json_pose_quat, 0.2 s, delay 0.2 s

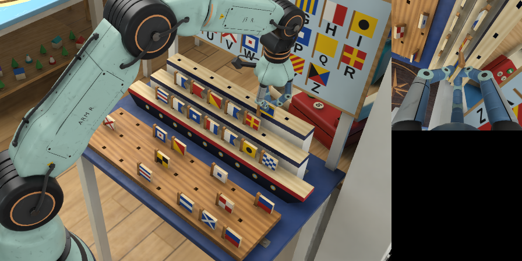R 563 -148 981, 4 1 -100, 100 -1 4, 3, tips 0 -12 145, 5 6 143, -6 6 143. Base. Camera -236 -592 1733, 55 47 -69, 67 -74 2
{"arm": {"position": [0.563, -0.148, 0.981], "rotation": [0.012, 0.710, 0.704, 0.019], "gripper": 0.003, "thumb": [0.000, -0.012, 0.145], "index": [0.005, 0.006, 0.143], "middle": [-0.006, 0.006, 0.143]}, "base": [0.000, 0.000, 0.000]}

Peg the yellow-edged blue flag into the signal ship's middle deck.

{"arm": {"position": [0.570, -0.170, 0.945], "rotation": [0.015, 0.710, 0.704, 0.018], "gripper": 0.005, "thumb": [0.000, 0.006, 0.134], "index": [-0.011, -0.007, 0.129], "middle": [0.011, -0.007, 0.129]}}
